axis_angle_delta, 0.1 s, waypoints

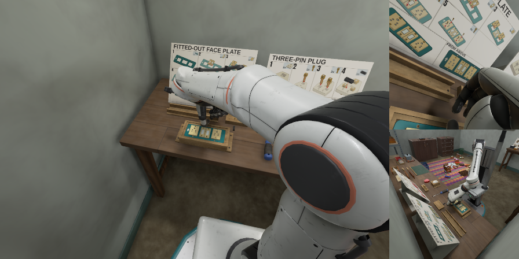R 545 205 62, -9 -14 -99, 91 -40 -2, 4, tips 24 48 155, 26 85 157, 9 62 106, -14 57 94, -30 55 85. Base. Camera 17 172 605, 65 13 -75, 20 -98 0

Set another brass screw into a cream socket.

position: 4.8 -8.1 0.0; rotation: -0.88 0.47 -0.04 11.1; gripper: 0.4; thumb: 0.0 -0.1 0.0; index: 0.0 0.0 0.0; middle: 0.0 0.0 0.0; ring: 0.0 0.0 0.0; little: 0.0 0.0 0.0
base: 0.0 0.0 0.0
